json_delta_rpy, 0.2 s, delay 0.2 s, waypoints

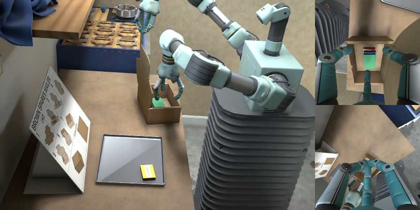R 554 -230 1160, 26 6 -96, -95 -19 -26, 0, tips 0 -6 146, 7 5 147, -7 5 147. L 448 33 982, 0 0 -100, 76 65 0, 81, tips 0 49 147, 42 -24 147, -42 -24 147. Base. Camera 618 1448 1787, -8 -85 -52, -100 5 8

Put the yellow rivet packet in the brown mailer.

{"right": {"position": {"x": 0.0, "y": -0.8, "z": -0.2}, "rotation": {"roll": -0.1, "pitch": 0.0, "yaw": 0.0}, "thumb": {"thumb_x": 0.0, "thumb_y": 2.2, "thumb_z": -1.0}, "index": {"index_x": -3.8, "index_y": -1.4, "index_z": -1.9}, "middle": {"middle_x": 4.1, "middle_y": -2.1, "middle_z": -2.0}}, "left": {"position": {"x": -17.5, "y": 130.2, "z": -7.9}, "rotation": {"roll": 0.5, "pitch": 0.2, "yaw": 0.2}, "thumb": {"thumb_x": 0.0, "thumb_y": 0.2, "thumb_z": 0.0}, "index": {"index_x": 0.6, "index_y": -0.2, "index_z": 0.0}, "middle": {"middle_x": 0.1, "middle_y": -0.1, "middle_z": -0.1}}, "base": {"forward": -0.6, "left": -0.9, "turn_left": 0.0}}
